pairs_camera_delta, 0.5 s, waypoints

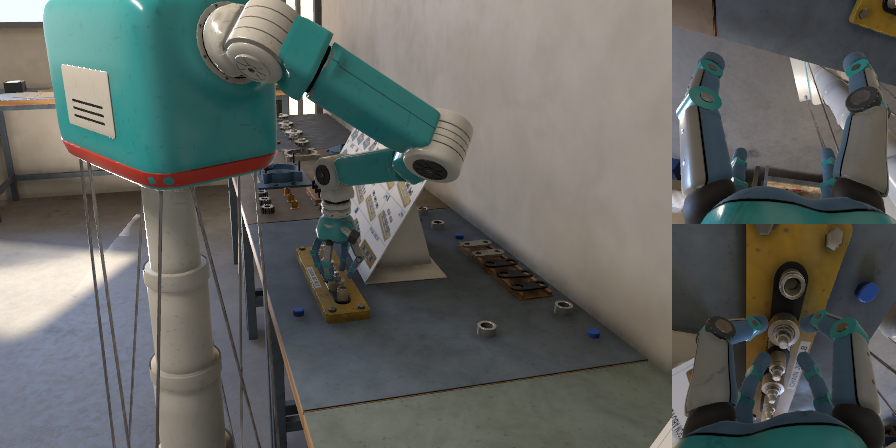R 1 98 1297, 0 94 33, -92 -13 36, 44, tips 0 -29 123, 29 0 123, 0 29 123, -29 0 123. L -232 -156 1543, 0 94 33, 95 10 -28, 126, tips 0 73 123, 73 0 123, 0 -73 123, -73 0 123. Base. Camera 597, -1 -94 -34

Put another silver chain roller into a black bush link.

R: position x=+84 y=-11 z=-54 rotation rx=-0.1 ry=+28.0 rz=+9.8 grip=+4 thumb thumb_x=+0 thumb_y=-2 thumb_z=+0 index index_x=+2 index_y=+0 index_z=+0 middle middle_x=+0 middle_y=+2 middle_z=+0 ring ring_x=-1 ring_y=+0 ring_z=+0 | L: position x=+0 y=+0 z=+0
